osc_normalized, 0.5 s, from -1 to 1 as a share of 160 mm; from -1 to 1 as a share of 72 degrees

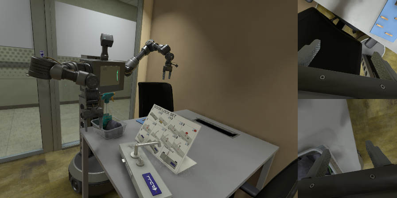R 421 -376 869, 10 0 -99, -32 -95 -3, 75. L 426 468 1131, 0 0 -100, 0 -100 0, 110. Base. Camera 1144 -910 1313, -53 81 -26, 82 57 10

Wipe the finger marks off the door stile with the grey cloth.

[-0.023, 0.710, 0.199, -0.005, 0.052, 0.089, -0.36, 0.000, 0.000, 0.000, 0.000, 0.000, 0.000, -1.00, 0.000, 0.000, 0.000]
